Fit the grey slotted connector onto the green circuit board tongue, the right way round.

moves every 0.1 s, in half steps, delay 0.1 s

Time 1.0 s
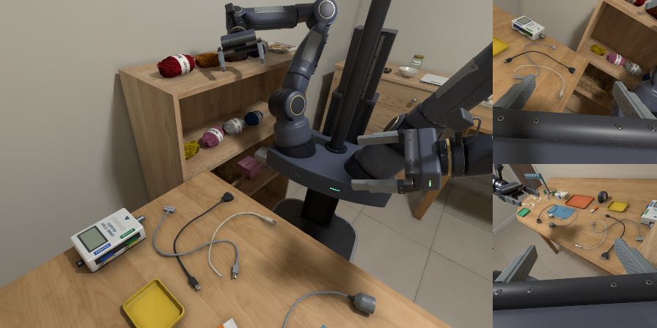C536 R504554449514539409403524496110e572524515 L562571354419541542534474590110e647516390

hold
R501500488503496499500
R501500467506490499500
R499502441510480500500 L500498500
R497508418514472500500
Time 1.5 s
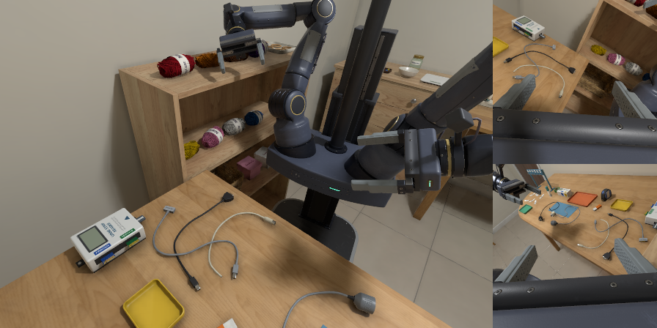C536 R504554445518542411403525492110e570523515 L562571354419541542534474590110e647516390

R495518405518466502500
R491530402519462503500
R486542406522464507500
R481552410522466510500
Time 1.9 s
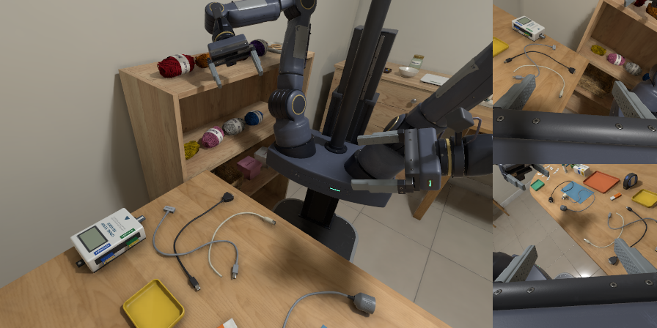C536 R502560422540556427408526469110e544515506 L562571354419541542533474590110e647516390

R475560413523472513500
R466566419523478516492
R456574422525486520500
R448578431526494522463
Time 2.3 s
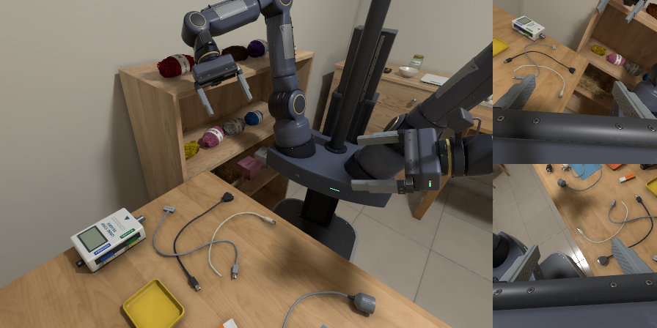C536 R496572406546569444413523458102e527513494 L562571354419541542533474590110e647516390

R439584437528504526500
R433586445530514527474
R428588453530522527500
R420588460532530527500
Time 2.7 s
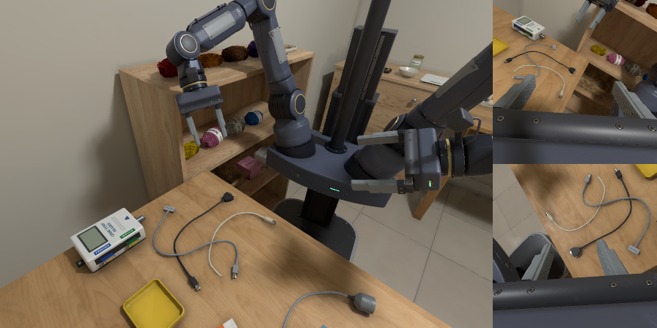C536 R482592392527588461407514468062e510516474 L562571354419541542533474590110e647516391

R418590468535536526500
R420590475534540525500
R424592484535544524500
R429592491534546521500
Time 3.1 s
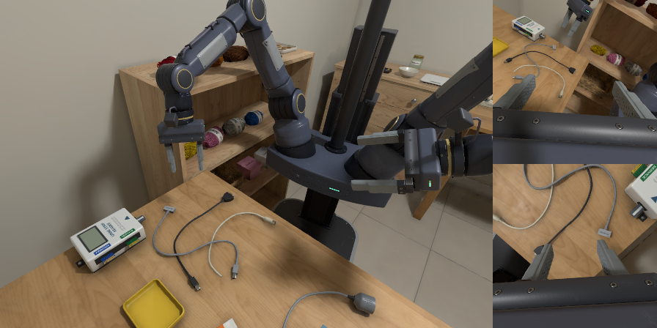C536 R467609386506597478400504492062e505520461 L562571354419541542533474590110e647516391

R440588496531542519500
R452584499526536515500
R464572502519528511500
R478554504510516507500
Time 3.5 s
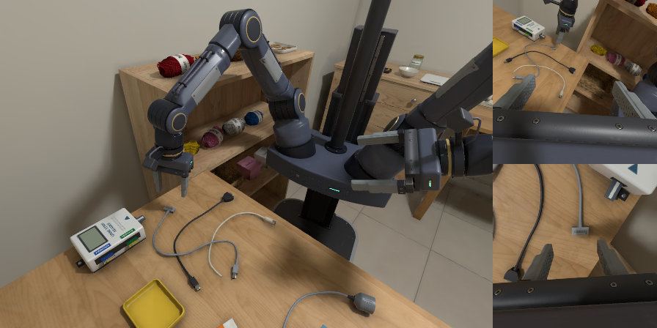C536 R456628384492600499402492519062e501529441 L562571354419541542533474590110e647516391

R491530503503508502500
hold
hold
R501498503
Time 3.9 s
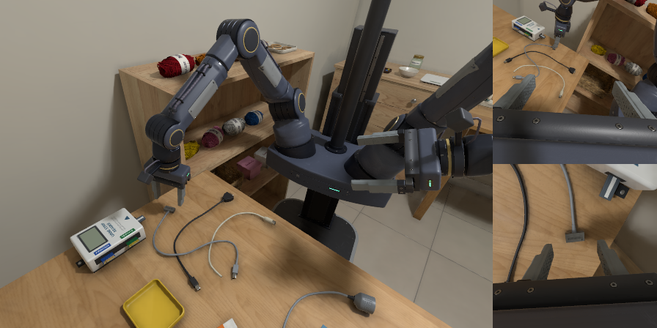C536 R454634384491600502404490524062e500533435 L562571354419541542534474590110e647516391

hold
R501498503
hold
R501498503
R501498503
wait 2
R501516503501500503480
R498532503
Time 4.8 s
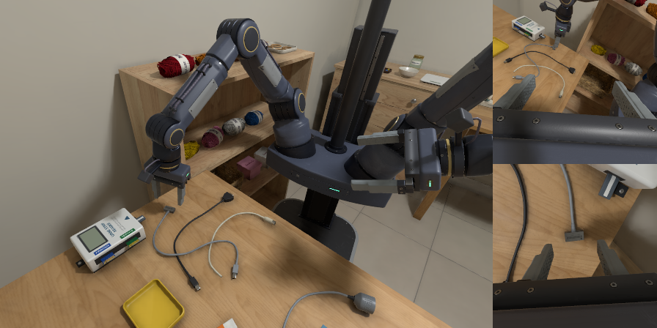C536 R454634384490599502404490524062e500533435 L562571354419541542534474590110e647516391

R499538502
R499530502500502500500
R501524503
R499520502
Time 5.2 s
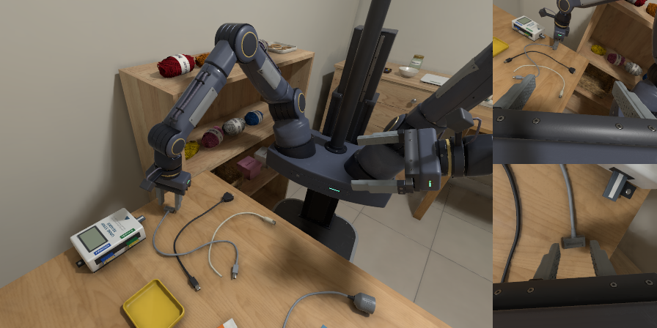C536 R453641385489599503404489525042e499536432 L562571354419541542534474590110e647516391

R499512502
hold
hold
R502498501500500500460
R502498501500500500460
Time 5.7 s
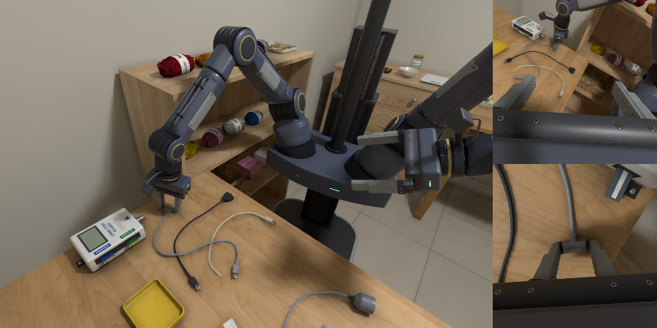C536 R453643385489599503404489525042e498537431 L562571354419541542534474590110e647516391

R502498501500500500460
hold
R502498501500500500490
R502498501500500500490
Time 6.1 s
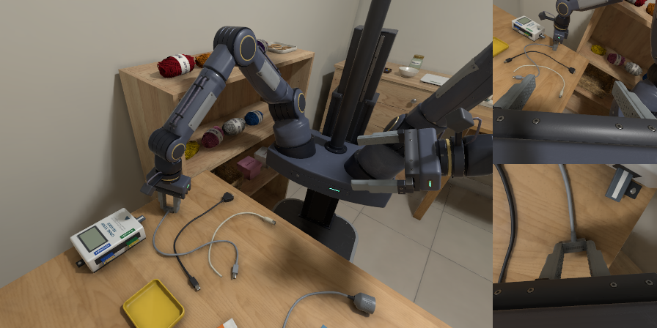C536 R453643385489599503404489525031e498537431 L562571354419541542534474590110e647516391

R502500501500500500490
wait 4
R501476498500498500500
R501452491500496500500
R501426474501482498500
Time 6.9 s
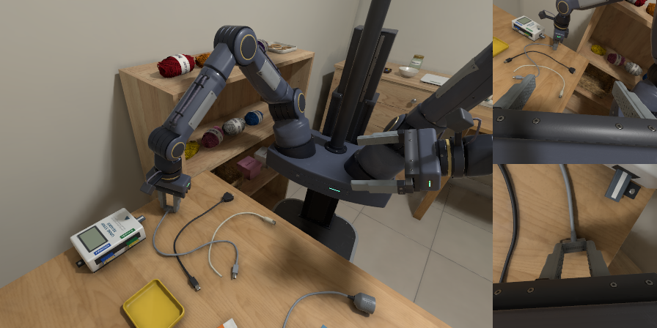C536 R453641384490599503404489524031e499536432 L561571354419541542534474590110e647516391

R503420456502468497500
R501430438502458497500
R502448426502452497500
R498470424502450497500
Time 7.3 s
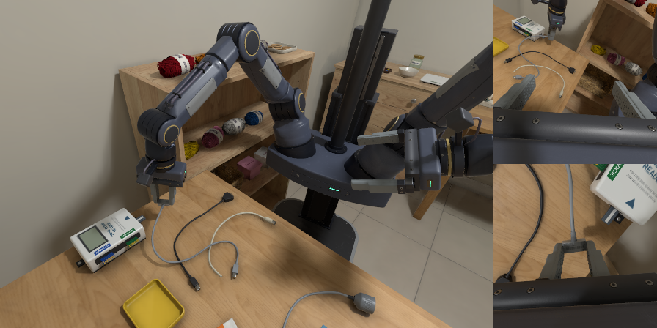C536 R454626374491600502400491501031e500535432 L562571354419541542534474590110e647516391

R498482421501448496500
R496496425499448497500
R493506425497448501500
R487516431496450502500
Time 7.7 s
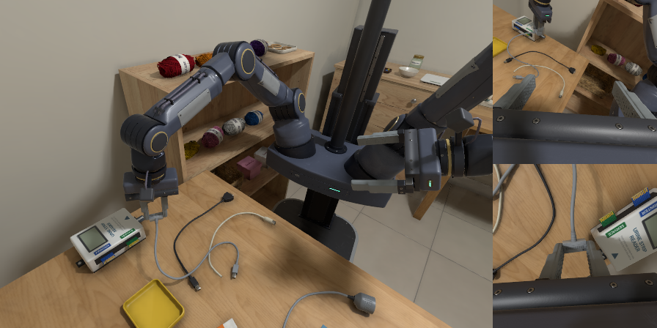C536 R453623358493600500407493464031e498544423 L562571354419541542533474590110e647516391

R482526437494448501500
R475538454496452502500
R470548470495456504500
R469544489495470504500
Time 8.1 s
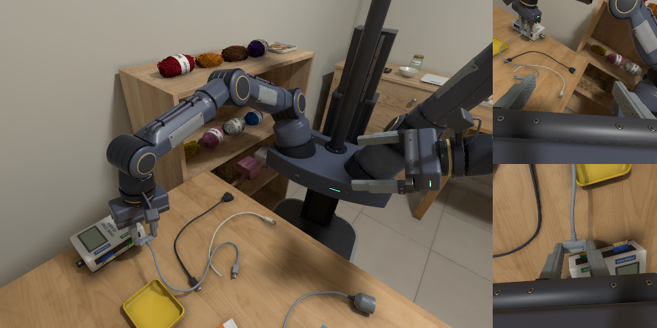C536 R449630345493600495426491433031e495559415 L562571354419541542533474590110e647516391

R476532503496484502500
R486518507499492502500
hold
hold
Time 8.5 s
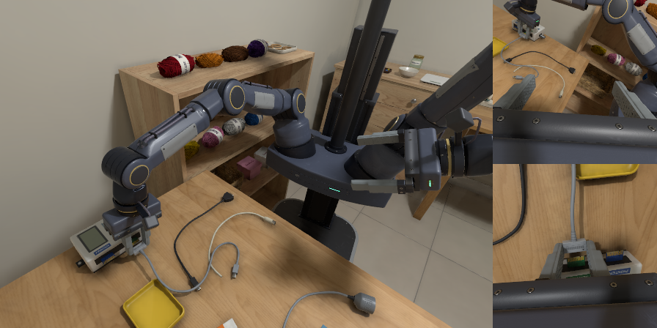C536 R444636345492599492434489425031e492565414 L562571354419541542534474590110e647516391

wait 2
R493500510
R489502517
R491502513
hold
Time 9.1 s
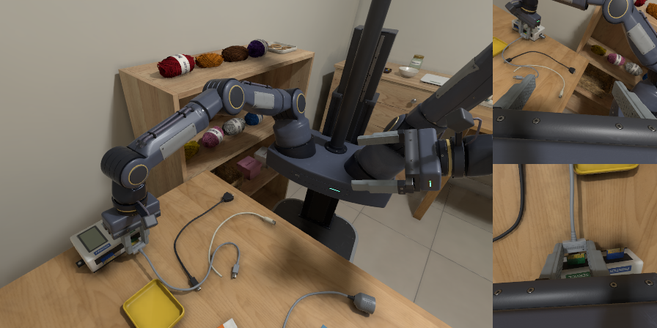C536 R443636347492599492434489425031e492565415 L562571354419541542534474590110e647516391

hold
hold
R498498503498500499500
R497498505
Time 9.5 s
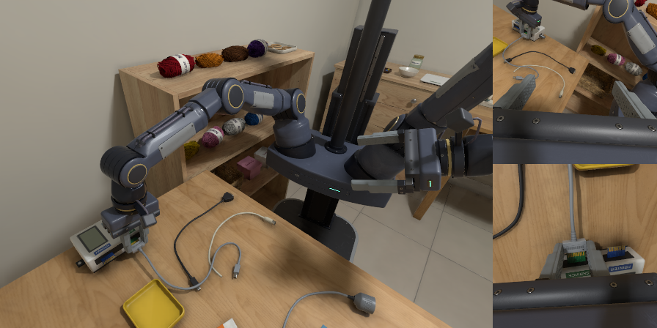C536 R443637347492599492434489425031e492565415 L562571354419541542534474590110e647516391

R496498507
R496498507502500501500
R492498509
R490498510
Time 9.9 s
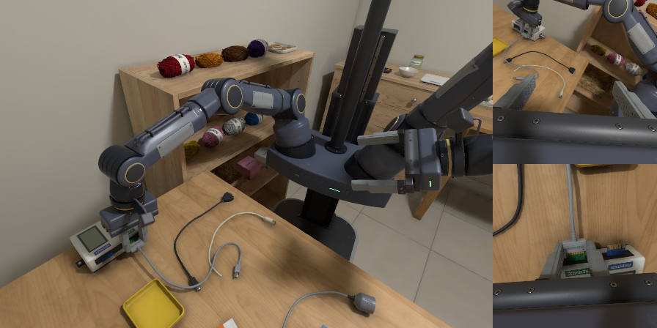C536 R442637347493599492434489425031e491565416 L562571354419541542534474590110e647516391

R488498514501500503500
R484498516502500504500
R483498518
R482498516 L501500503
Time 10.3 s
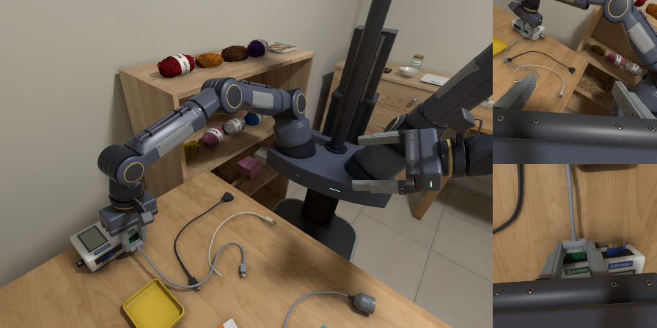C536 R441637348493599492435489425031e491565416 L562571354419541542534474590110e647516391

R480498518504502505500
R478498521 L499498504
R479498520
R484498516
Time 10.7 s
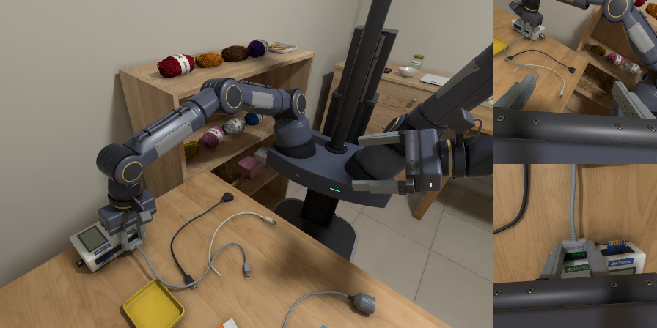C536 R441637349493599492435489425031e490565416 L562571354419540542534474590110e647516391

R490498510502502504500
R497498505501502503500
R502498501500502500500
R506498499500500500500
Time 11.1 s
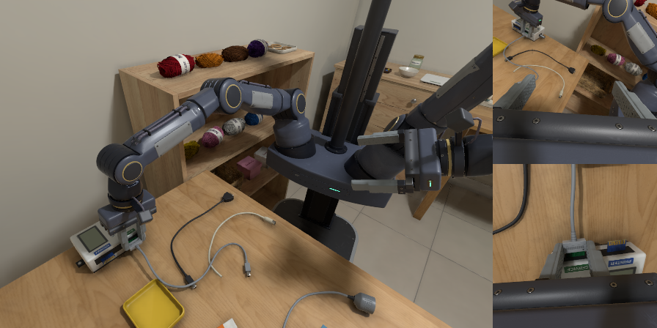C536 R441637349493599492435489425031e490565416 L562571354419541542534474590110e647516391

hold
L502500501
hold
R507498497498500499500
R507498497498500499521
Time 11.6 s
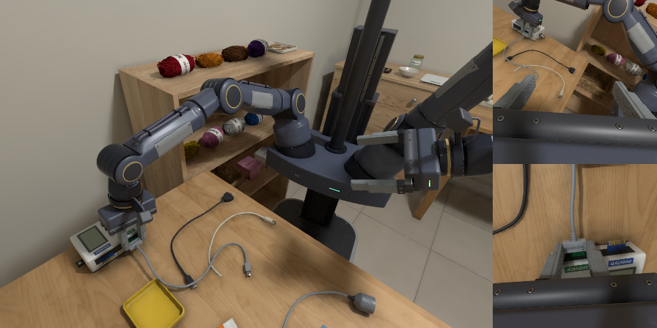C536 R441637349493599492435489425031e490565416 L562571354419541542533474590110e647516391

R503498499 L502498501
R502498501
R501498503500500500500
hold
R501500503
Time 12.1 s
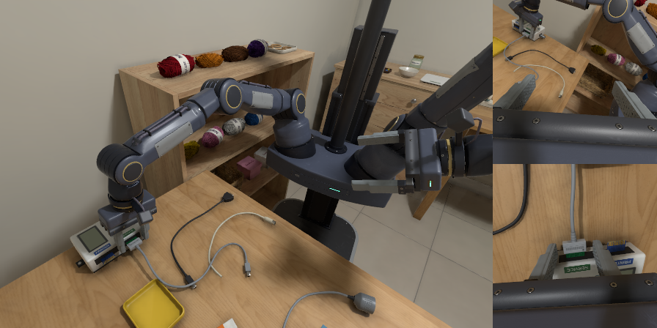C536 R441637348493599492435489425052e490565416 L562571354419541542533474590110e647516391

hold
hold
R502494501
R506478502
R511456502
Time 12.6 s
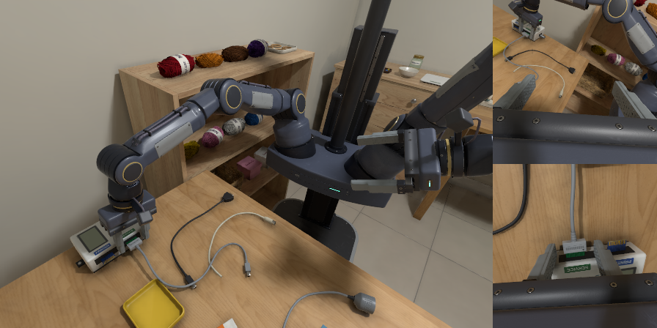C536 R441637349493599492435489425052e490565416 L562571354419541542534474590110e647516391

R518434502
R525422505e510458514
R535422509
R539430514
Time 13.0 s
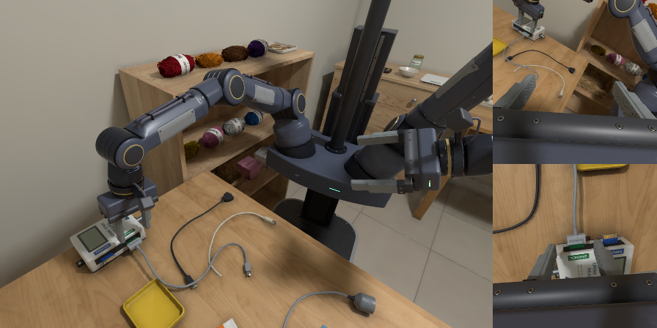C536 R445623349493599492435489425052e493555420 L562571354419541542534474590110e647516391

R535444512
R528458509
R515478506
hold
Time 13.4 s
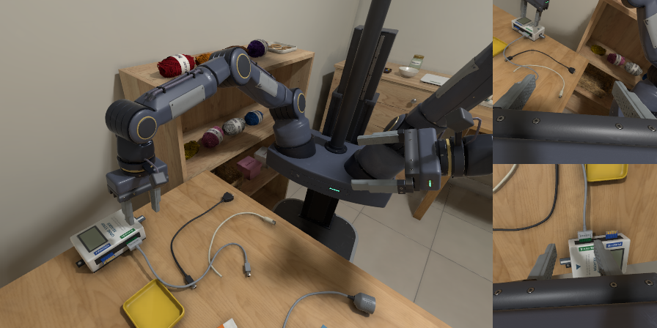C536 R451613351492599492435489425052e496548423 L562571354419541542534474590110e647516391

hold
R501500503
hold
hold
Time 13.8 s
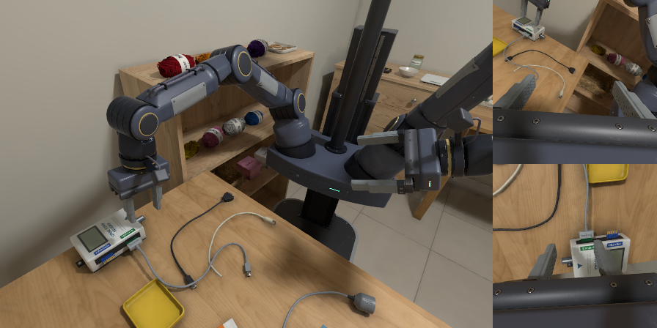C536 R451612351493599492435489425052e496547423 L562571354419541542534474590110e647516391

hold
hold
hold
hold
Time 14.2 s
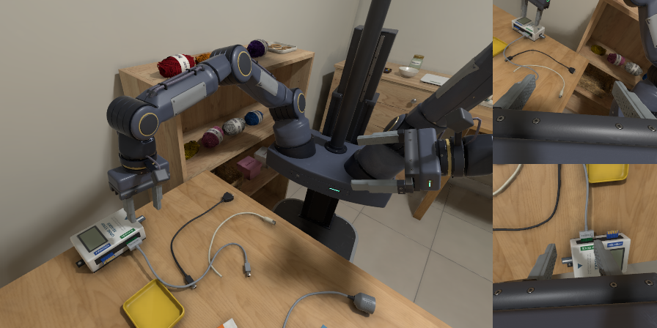C536 R451612351493599492435489425052e496547423 L562571354419541542534474590110e647516391

done
